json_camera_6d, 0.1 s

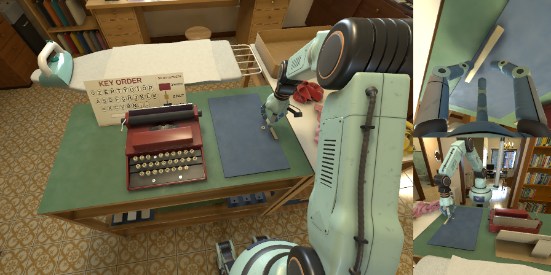R 283 -76 825, 0 56 83, -98 17 -11, 35, tips 0 -25 147, 22 13 147, -22 13 146. Base. Head -8 56. Camera 1515, 0 -56 -83
{"arm": {"position": [0.283, -0.076, 0.825], "rotation": [0.197, 0.814, -0.546, -0.980, 0.165, -0.107], "gripper": 0.035, "thumb": [0.000, -0.025, 0.147], "index": [0.022, 0.013, 0.147], "middle": [-0.022, 0.013, 0.146]}, "base": [0.000, 0.000, 0.000], "head": [-0.138, 0.980]}

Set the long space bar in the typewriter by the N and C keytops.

{"arm": {"position": [0.282, -0.075, 0.828], "rotation": [0.197, 0.815, -0.545, -0.980, 0.166, -0.107], "gripper": 0.035, "thumb": [0.000, -0.026, 0.147], "index": [0.022, 0.013, 0.147], "middle": [-0.022, 0.013, 0.146]}, "base": [0.000, 0.000, 0.000], "head": [-0.138, 0.978]}
